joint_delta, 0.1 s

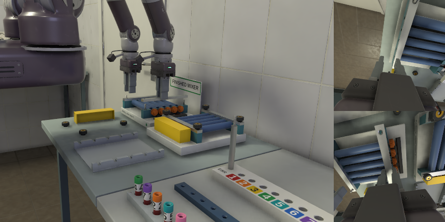R joints -32 64 -1 76 0 41 32, 485 81 106, 0 -1 -100, 1 -100 1, 17. L joints 12 25 53 73 0 28 -11, 442 269 100, 0 0 -100, 1 -100 0, 32. Torso joints 831. Base. Camera -79 -874 339, 51 82 -25, 86 -52 3

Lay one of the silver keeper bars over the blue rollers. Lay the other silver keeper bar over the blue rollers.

R502496502506500496499483 L498498500501500501502500 B500500500
